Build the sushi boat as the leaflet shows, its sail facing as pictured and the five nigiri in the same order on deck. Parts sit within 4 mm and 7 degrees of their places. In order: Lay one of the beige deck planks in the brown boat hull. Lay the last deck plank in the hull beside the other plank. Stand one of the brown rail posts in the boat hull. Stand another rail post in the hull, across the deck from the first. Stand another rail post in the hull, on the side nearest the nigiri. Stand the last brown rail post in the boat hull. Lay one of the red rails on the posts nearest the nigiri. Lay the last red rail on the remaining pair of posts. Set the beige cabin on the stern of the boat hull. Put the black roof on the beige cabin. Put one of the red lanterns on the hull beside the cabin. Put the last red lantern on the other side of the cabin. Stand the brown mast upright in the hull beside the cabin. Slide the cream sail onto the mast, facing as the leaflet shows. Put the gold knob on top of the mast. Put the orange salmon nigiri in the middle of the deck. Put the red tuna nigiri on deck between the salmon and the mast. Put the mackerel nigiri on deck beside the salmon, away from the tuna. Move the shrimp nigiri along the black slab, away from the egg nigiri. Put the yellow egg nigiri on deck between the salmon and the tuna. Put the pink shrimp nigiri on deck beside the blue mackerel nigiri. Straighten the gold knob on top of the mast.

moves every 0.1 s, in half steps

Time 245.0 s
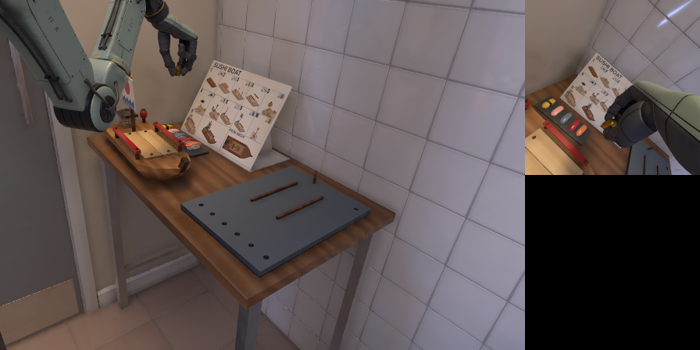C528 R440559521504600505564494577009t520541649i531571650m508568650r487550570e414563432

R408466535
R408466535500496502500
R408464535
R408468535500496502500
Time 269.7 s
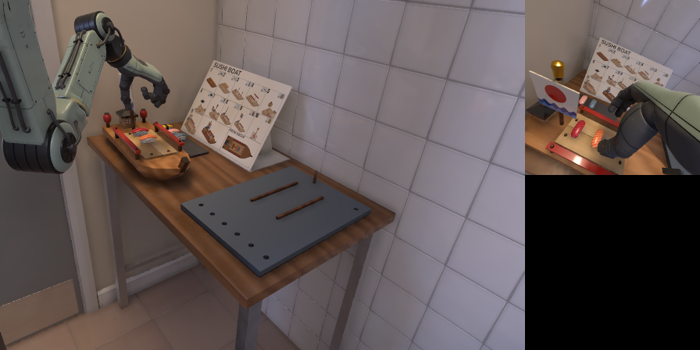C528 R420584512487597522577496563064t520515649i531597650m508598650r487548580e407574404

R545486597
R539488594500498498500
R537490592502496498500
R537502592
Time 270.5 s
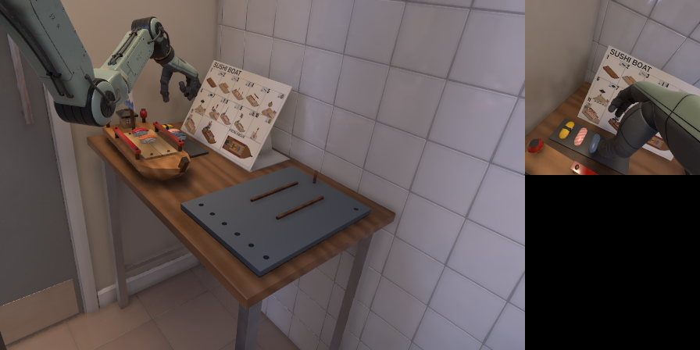C528 R437591552487597520574496567064t520515649i531597650m508598650r487548580e414562435

R503598510504498498500
R500598500504498500500
R498586498502498500500
R498564498
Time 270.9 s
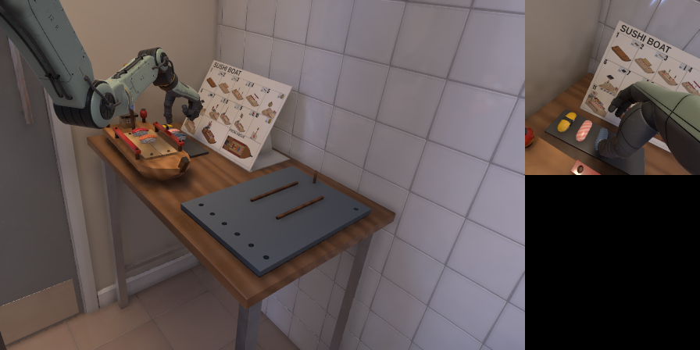C528 R437611553487597521573496568064t520515649i531597650m508598650r487548580e414563433

R498544498
R498522498
R498508498
hold
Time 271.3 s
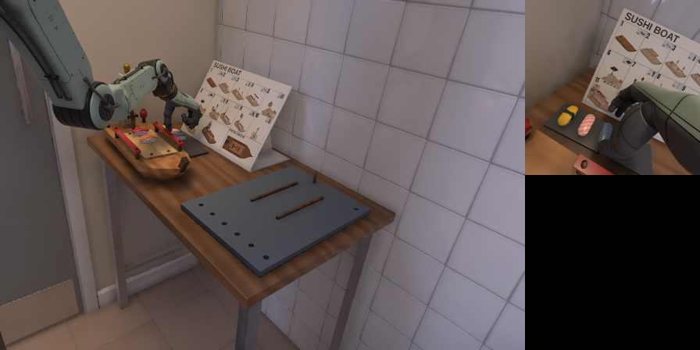C528 R437617553487597521573495568064t520515649i531597650m508598650r487548580e414563432

hold
hold
R502510498
R502522498
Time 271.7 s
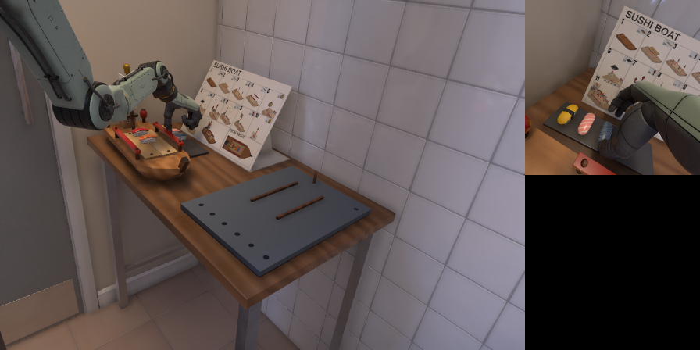C528 R437618553487597521573495568064t520515649i531597650m508598650r487548580e414564432

R502528498
R502528500
R500524500
R500518500
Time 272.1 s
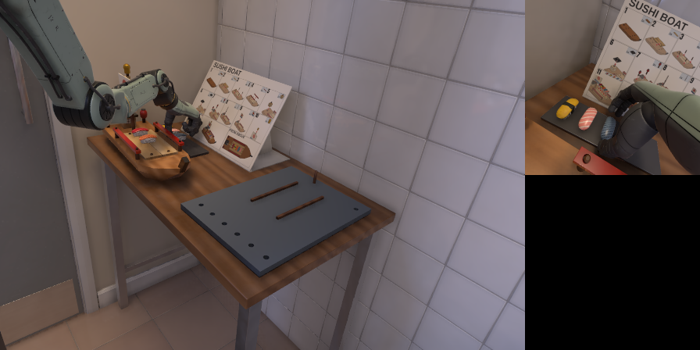C528 R437624553487597521573495568064t520515649i531597650m508598650r487548580e414563432

R500512500
R500506500
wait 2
Rt500502500i500498500m500498500
Rt500505500i500495500m500495500
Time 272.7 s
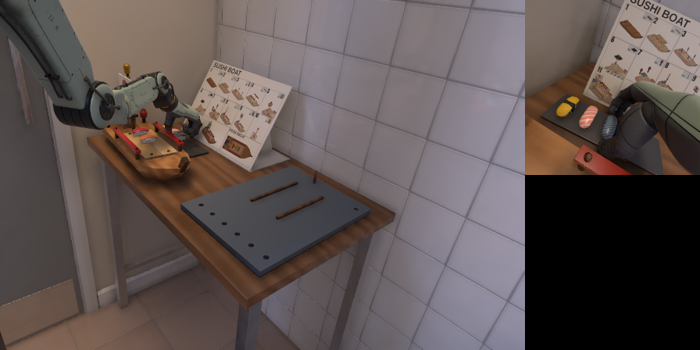C528 R437625553487597521573495568063t520515649i531597650m508597650r487548580e414563432

Rm500495500
Rt500504500i500495500m500495500
Rt500504500i500495500m500495500
Rt500499500i500499500m500495500
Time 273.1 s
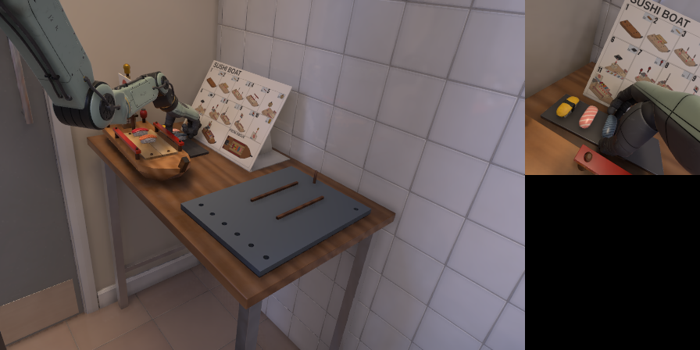C528 R437625553487597521573495568053t520519649i531591650m508591650r487548580e414563432

Rt500501500m500499500
Rt500505499i499498500m500499499r500500498
Rt500506499r500500497
Rr500500496
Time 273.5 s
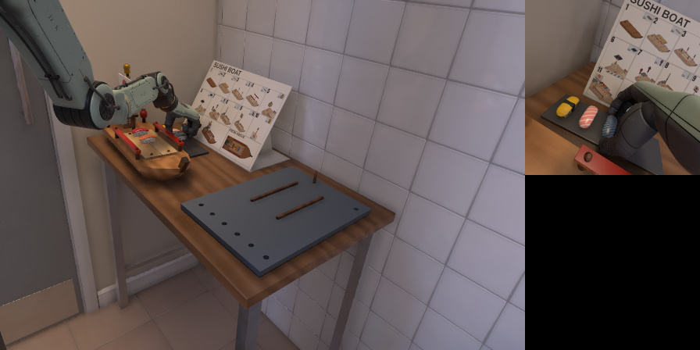C528 R437625553487597521573495568052t520519649i531590650m508590650r487548578e414563432

Rm500498500
Rr500501497
hold
R502496500
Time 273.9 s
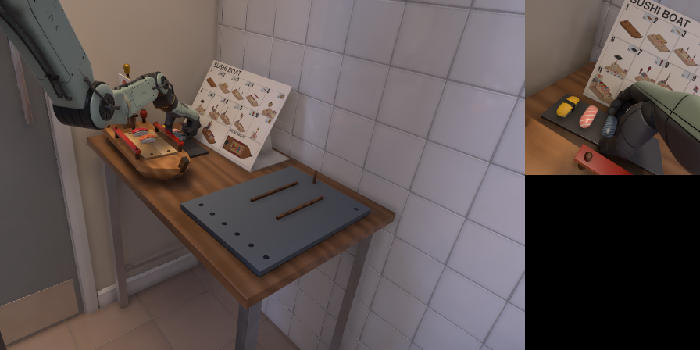C528 R437625553487597521573495568051t520519649i530590650m508589650r487549574e414563432

R502482498
R505462490t500505500i500498500
R514438475500502502500
R520424458498504502500
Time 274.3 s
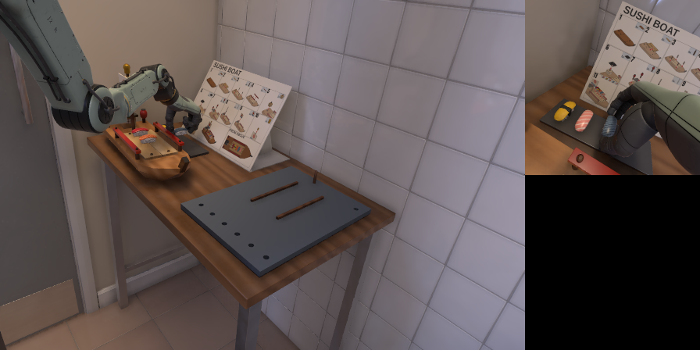C528 R439617550487597521574495568049t520521649i531590650m508589650r487549574e414565429

R510428439498506500500
R495440423500506500500
R478458412500506500500
R467476404498504500500
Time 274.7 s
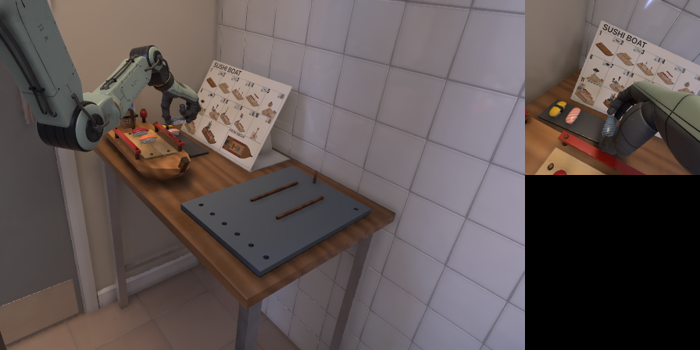C528 R438603534488597522577495564049t520522649i531590650m508589650r487549574e412571416

R461496404498502500500
R457508405498502502500
R456516411i500496499m500496499
R461520422
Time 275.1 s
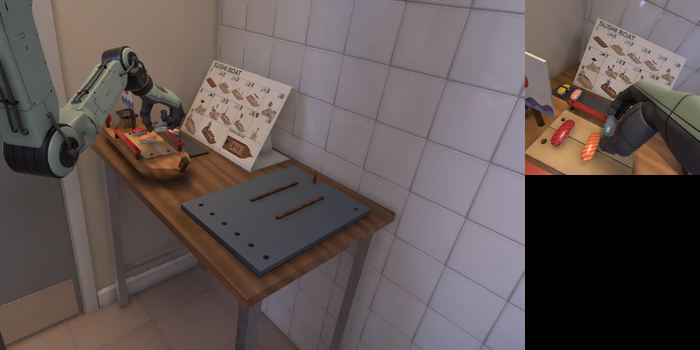C528 R429604514488597522578495563048t520522649i531589650m508589650r487549574e408575396

R476526454498500500500
R491532485
R500524500
R500510500t500505499i500498500m499499500
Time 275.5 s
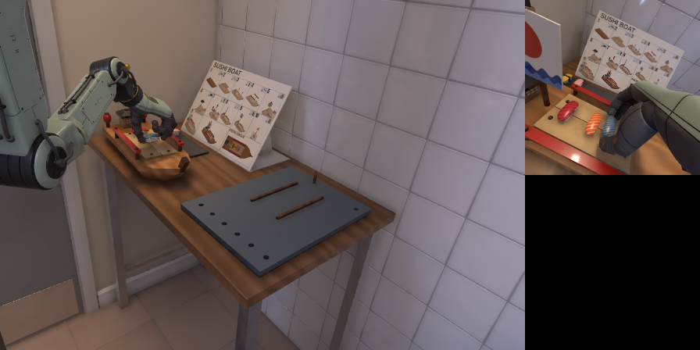C528 R426609507488597522578495563047t520521649i531588650m509588649r487549574e408576389

hold
hold
R500500500
hold
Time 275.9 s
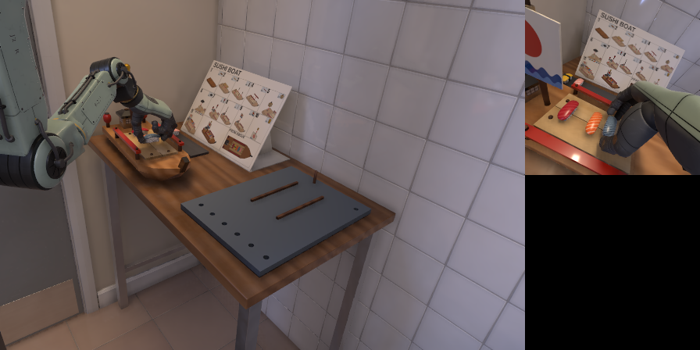C528 R426610507488597522578496563047t520522649i531588650m508588650r487549574e408576389

hold
hold
R500510500500498500500
R500520500
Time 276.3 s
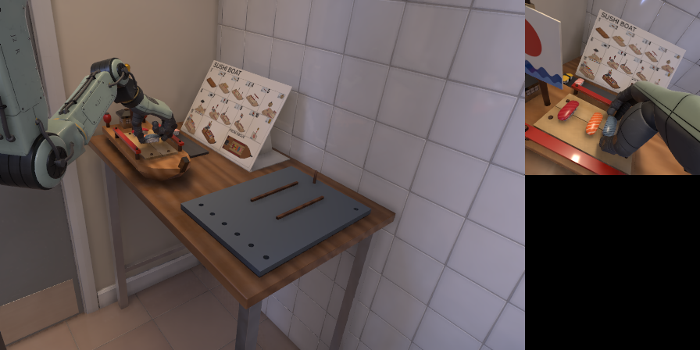C528 R426610508488597521577496563047t520523649i531588650m508588650r487549574e408576389

R502518500500498500500
R502510500
R500506500
hold
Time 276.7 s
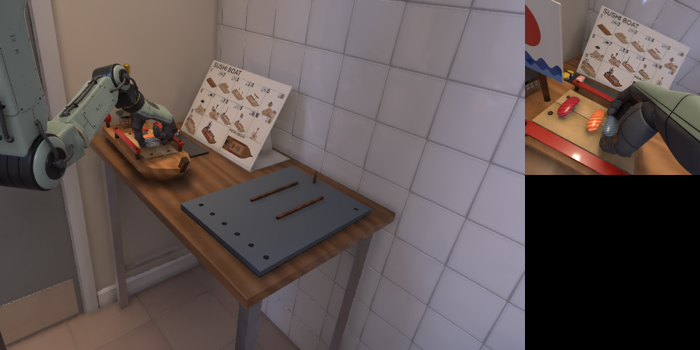C528 R426613508488597521577496564047t520523648i531588650m508588650r487549574e408576388

hold
R500502500t499502500i500498500
Rt500501500i500499500m500499500
Rt500499500i500501500m500501500
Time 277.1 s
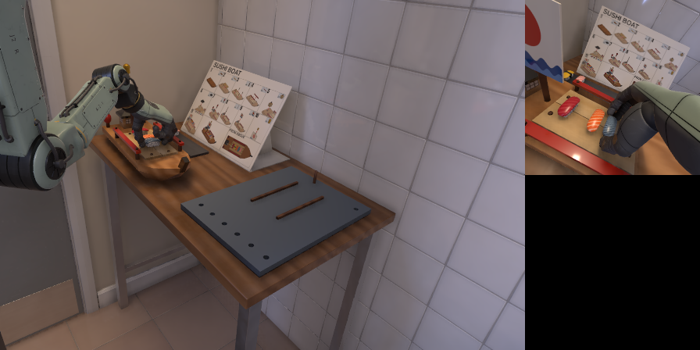C528 R426613508488597521577496564047t520522649i531588650m508588650r487549574e408576388

hold
Rt500499500i500501500m500502500
Rt500498500i500501500
Rt500496500i500504500m500504500
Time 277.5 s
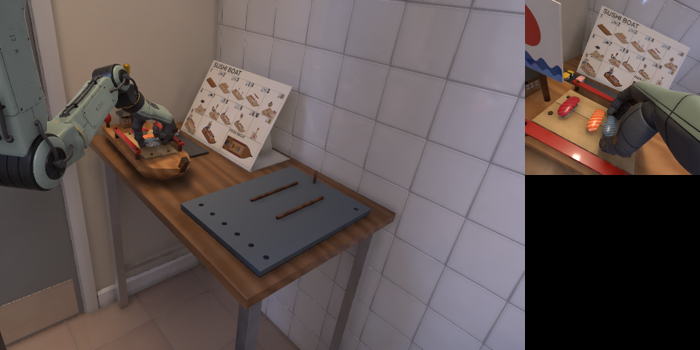C528 R426613508488597521577496564049t520522648i531590650m508590650r487549574e408576389

Rt500494500i500505500m500505500
Rt500494500i500503500m500505500
Rt500495500m500504500
Rt500496500
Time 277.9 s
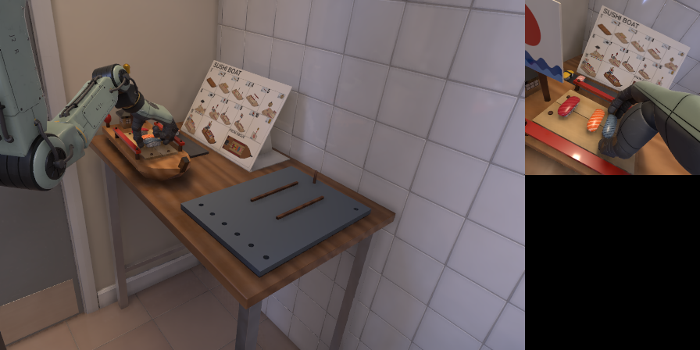C528 R426613508488597521577496564057t520517648i531594650m508593649r487549574e408576389

R500502500
R500498500
R500484500
R500466500t500498500i500503500m500505501r500500502
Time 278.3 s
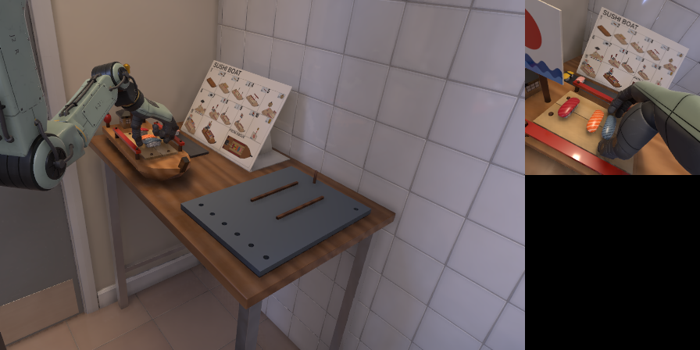C528 R426611507488597521577496564061t520515648i531594650m508596650r487549574e408576389

R500454500t500499500i500504500r500499504
R500448504m500501500r500499504
R502446522502498502500r500500503
R504450547504498504500t500501501r500500502
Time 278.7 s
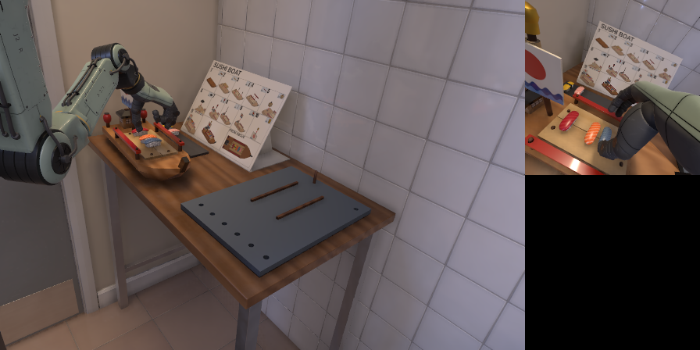C528 R426600511487597523576496564065t520514648i531598650m508598650r487549578e408576393

R505474575501498506500t500501500
R505496597501498506500r500500501
R506504607503498506500
R506506607503498506500
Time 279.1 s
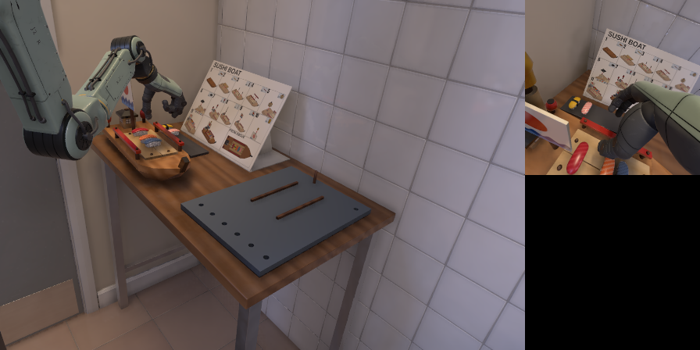C528 R427598532481595523575499566064t520515648i531598650m508598650r487549579e410572412

R506504605504498504500
R506506605506498505500
R506514603505498507500
R505526593503498506500
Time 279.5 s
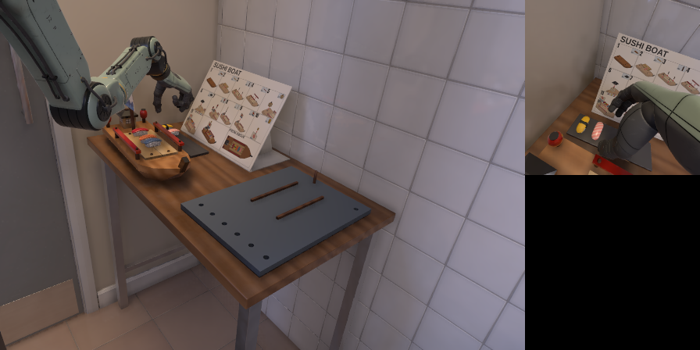C528 R428601556476594524574501567064t520515648i531598650m508598650r487549579e413564432

R504550563503498506500
R503572528506498505500
R501566506
R500546500
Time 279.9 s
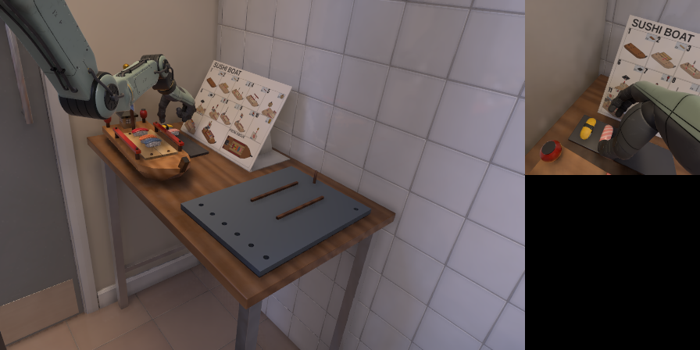C528 R429614562473593526573502568064t520515648i531598650m508598650r487549580e414560438

R500524498502502500500
R500510498
hold
hold
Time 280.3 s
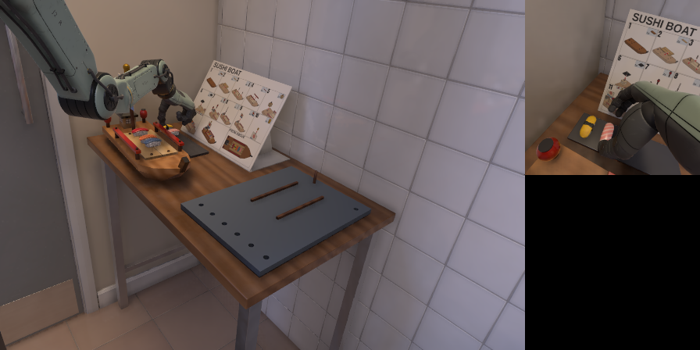C528 R429616562473593527574502568064t520515648i531598650m508598650r487549580e414560438

hold
R500512500500500502500
R500524500
R500528500
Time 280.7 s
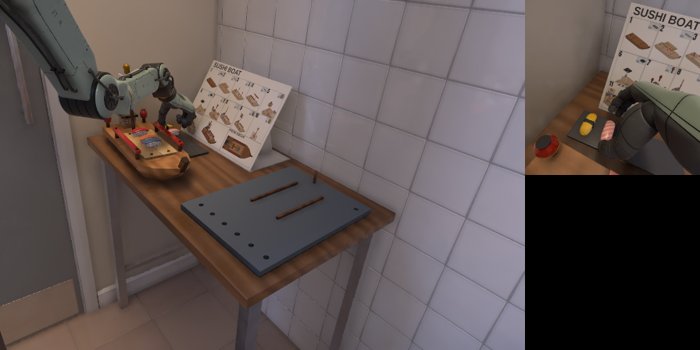C528 R429620562473592526573502568064t520515648i531598650m508598650r487549580e414560438

R500526500
R500522500
R500518498
R500512498
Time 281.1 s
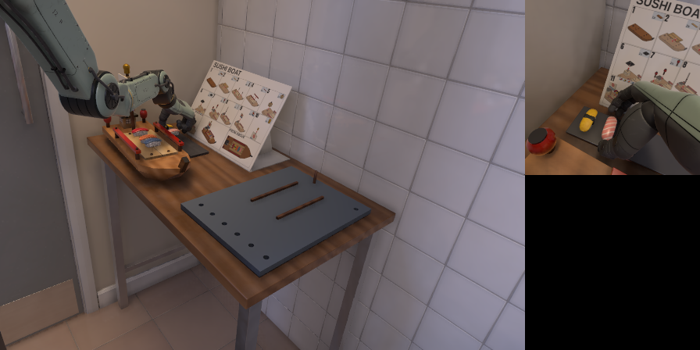C528 R429624562473592526573502568064t520515648i531598650m508598650r487549580e414559439

R500508500
hold
R500500500
Rt500502500i500498500m500498500
Rt500505500i500495500m500495500
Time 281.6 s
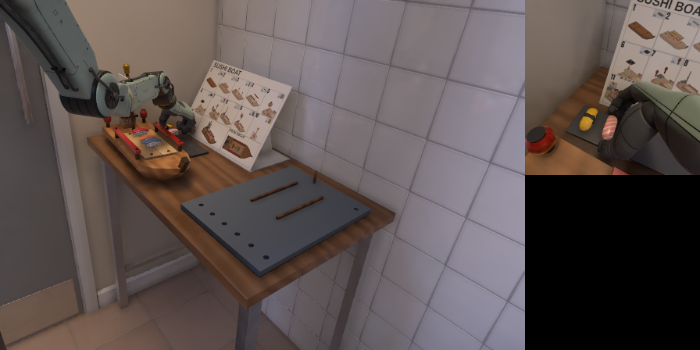C528 R429625562473592526574502568062t520516648i531597650m508597650r487549580e414559439

Ri500495500
Rt500504500i500495500m500495500
Rt500504500i500495500m501500500
Ri500495500
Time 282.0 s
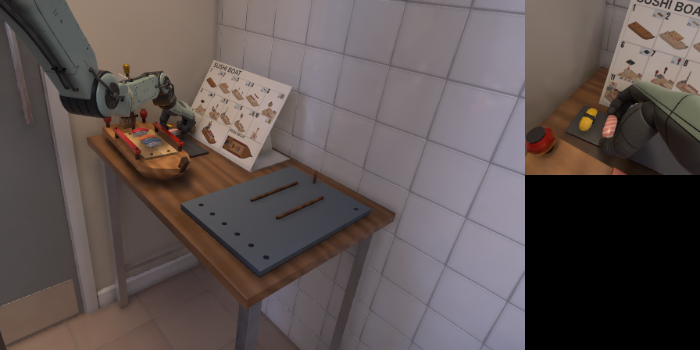C528 R429625562473592527574502568054t520520649i531591650m508594650r487549580e414559439

Rt500501500i500499500m500498500
Rt500502500i499499500r500500498
Rt500504499i499498499m500496499r500500496
Rt500504500
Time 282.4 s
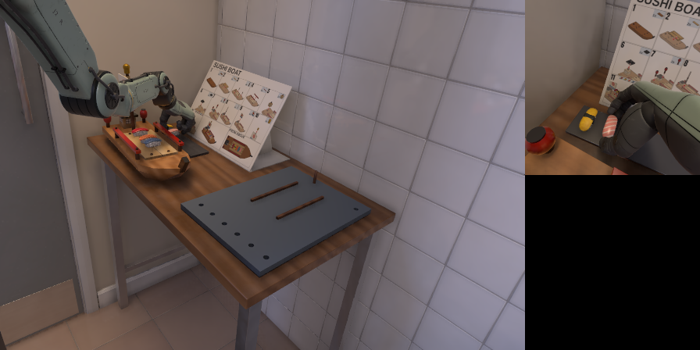C528 R429625562473592527574502568053t520521648i531591650m508594650r487549577e414559439

Rt500503500r500500497
Ri500497500r500501497
hold
hold
hold
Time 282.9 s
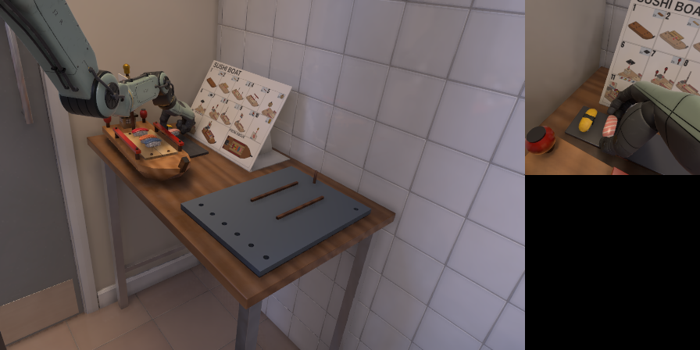C528 R429625562473592526573502568052t520521649i531590650m509593650r487550573e414559439

R500480500
R500458498
R500432500500502500500t500503500i500498500m500498500
R500412498i500498500m500498500
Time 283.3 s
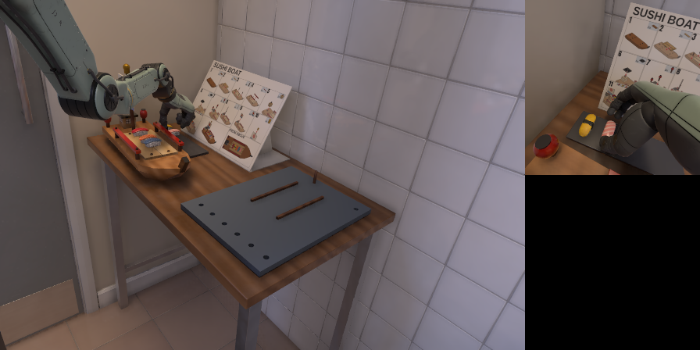C528 R429616562473592527574502567047t520524649i531588650m508591649r487550573e414560438

R502406484498502500500t499500500i500499500m500500501r500499507
R500444482t500503500i500497500m500497500
Rt500504500i500496500m500495500
R500500500t500504500i500496500
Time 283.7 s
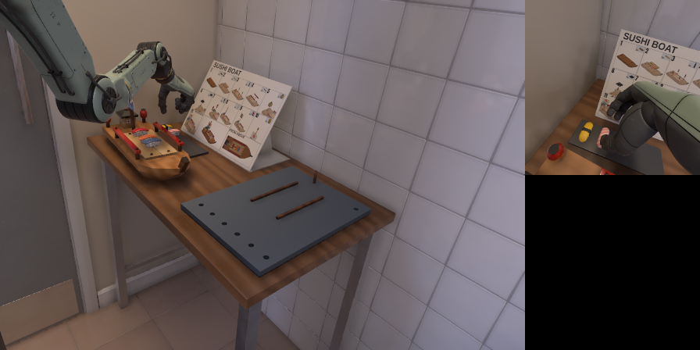C528 R429604559473593526575503566041t520526649i531584650m508587650r487549580e414561436

Rt500504500i500495500m500495500
R500500500t500504500i500496500m500496500
Rt500504500i500495500m500495500
Rt500504500i500495500m500495500
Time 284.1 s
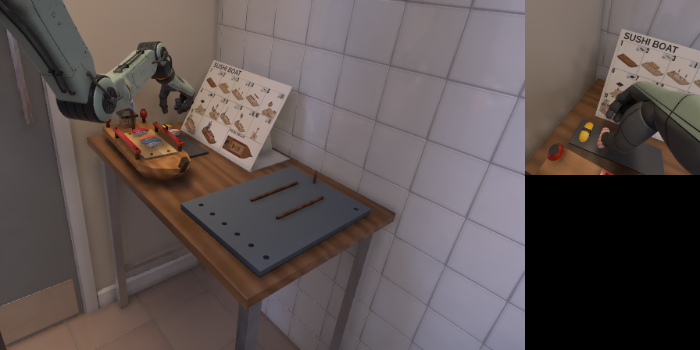C528 R429604559473593526575503567030t520531649i531579650m508581650r487549580e414561436

Rt500504500i500495500m500495500
Rt500504500i500495500m500495500
Rt500504500i500495500m500495500
Rt500504500i500495500m500495500
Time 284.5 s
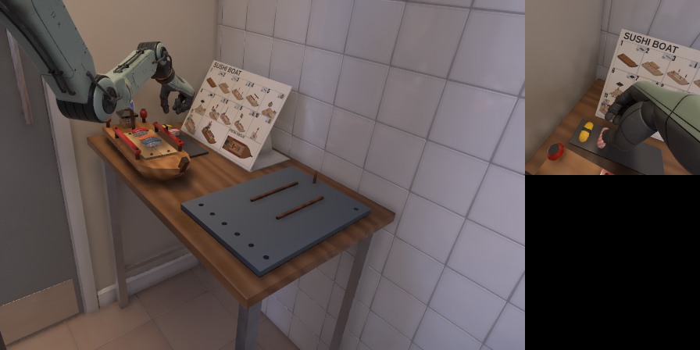C528 R429604559473593526575503567019t520536649i531572650m508575650r487549580e414561436

Rt500504500i500495500m500495500
Rt499505500i500495500m500495500
Rt499505500i500495500m500495500
Rt500505500i500495500m500495500
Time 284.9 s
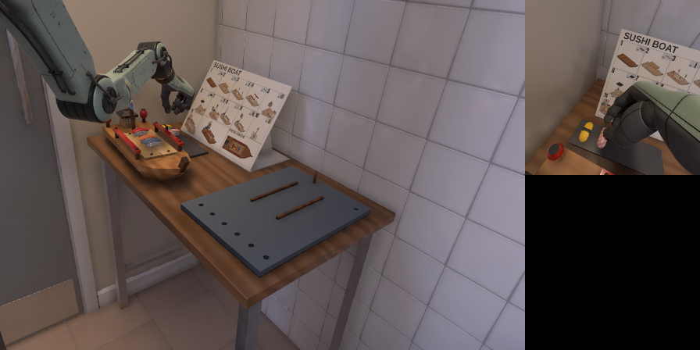C528 R429604559473593526575503567007t519542649i531566650m508568650r487549580e414561436

Rt500505500i500496500m500495500
Rt500498500i500507500m500504500
Rt500493500i500511500m500510500
Rt500490500i500514500m500512500
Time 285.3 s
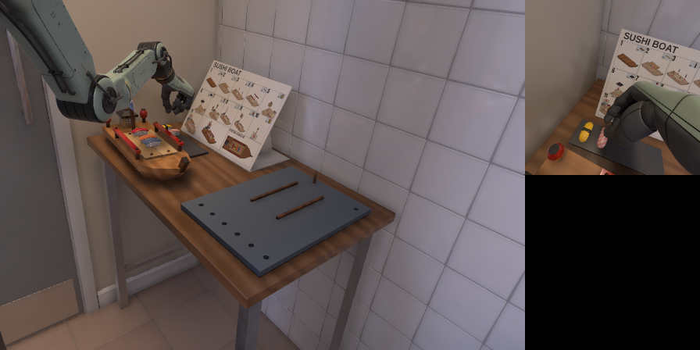C528 R429604559473593526575503567009t519542649i531569650m508570650r487549580e414561436

Rt500489500i500512500m500511500
Rt500489500i500511500m500511500
Rt500489500i500511500m500511500
Rt500489500i500511500m500511500
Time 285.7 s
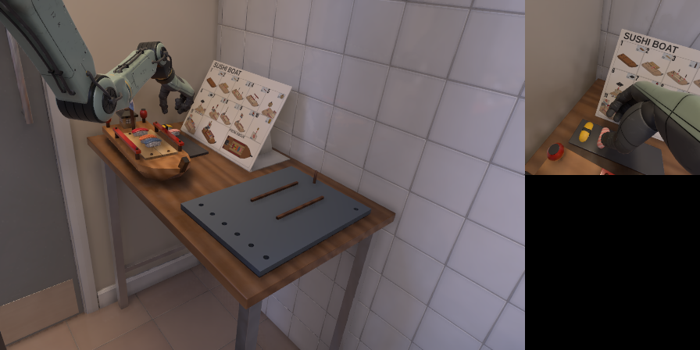C528 R429604559473593526575503567038t519528649i531585650m508585650r487549580e414561436

Rt500489500i500511500m500511500
Rt500490500i500509500m500509500
hold
hold
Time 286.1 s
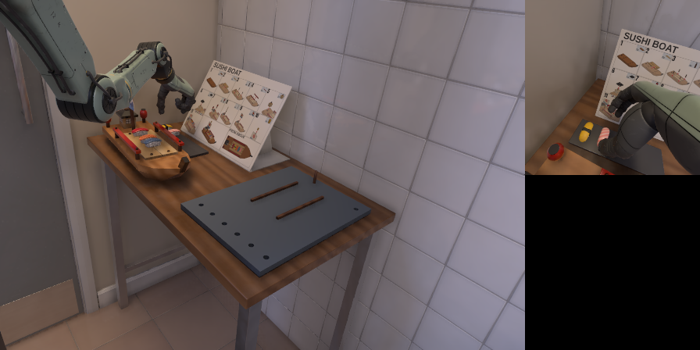C528 R429604559473593526575503567062t519516649i531597650m508597650r487549580e414561436

hold
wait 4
R500500500500498500500t500505500i500497500m500497500
R500500500500490498500t500508500i500494500m500494500
R500498502499482494500t500511500i500491500m500491500
